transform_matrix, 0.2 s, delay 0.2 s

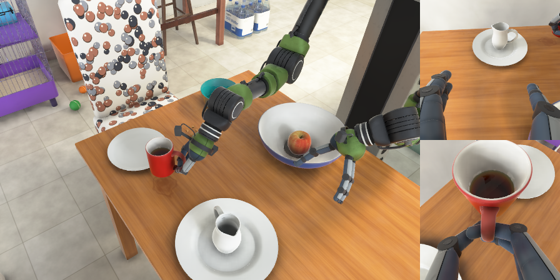R 796 -87 83, 37 -39 -84, -70 -72 3, 0, tips 0 -15 146, 12 -20 112, -12 -9 131. L 561 214 151, 74 -1 -67, -10 -99 -9, 126, tips 0 75 145, 12 -74 147, -12 -74 147. Camera 1133 496 840, -43 -57 -70, -80 60 1
right matrix: 0.618 -0.695 0.367 0.796 -0.575 -0.718 -0.392 -0.087 0.536 0.032 -0.844 0.083; gripper: 0.000; thumb: 0.000 -0.015 0.146; index: 0.012 -0.020 0.112; middle: -0.012 -0.009 0.131
left matrix: 0.660 -0.103 0.745 0.561 -0.138 -0.990 -0.015 0.214 0.739 -0.093 -0.667 0.151; gripper: 0.126; thumb: 0.000 0.075 0.145; index: 0.012 -0.074 0.147; middle: -0.012 -0.074 0.147

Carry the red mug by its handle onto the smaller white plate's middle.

right matrix: 0.670 -0.634 0.386 0.799 -0.504 -0.770 -0.391 -0.174 0.545 0.068 -0.836 0.092; thumb: 0.000 -0.008 0.143; index: 0.012 -0.021 0.109; middle: -0.012 -0.016 0.126
left matrix: 0.659 -0.103 0.745 0.561 -0.139 -0.990 -0.014 0.214 0.739 -0.094 -0.667 0.151
